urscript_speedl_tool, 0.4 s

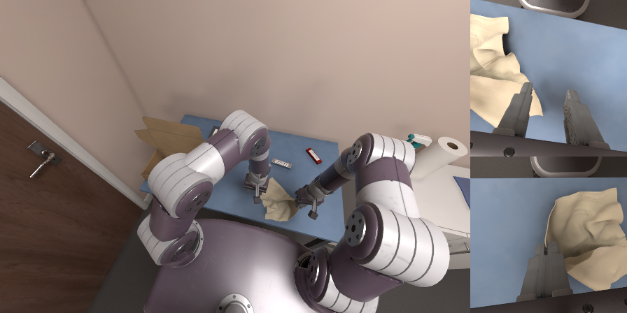R 285 782 275, -13 99 0, -99 -13 8, 3. L 87 774 333, 0 100 1, -97 -1 26, 40. Base. Camera 1678, 0 82 57, 100 0 0

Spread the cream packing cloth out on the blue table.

speedl(in_tool([0.000, -0.042, 0.001, -0.31, -0.01, 0.00]), a=5) # right
rq_move(242) # right
speedl(in_tool([0.089, -0.111, 0.018, 0.01, -0.01, 0.00]), a=5) # left
rq_move(155) # left
set_base([0.000, 0.000, 0.000])
